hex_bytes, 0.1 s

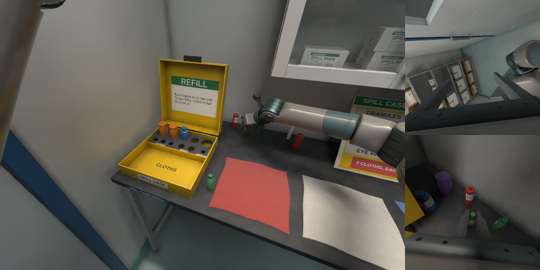R 216 461 707, -16 71 69, 97 0 23, 20. L -291 -151 -105, -22 73 -64, 37 67 64, 128. Base. Head -2 36. Camera 515, 0 59 81, 100 0 0

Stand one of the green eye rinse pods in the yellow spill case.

8007F47B480980B7F4DF5800800800800800800000800800800800800
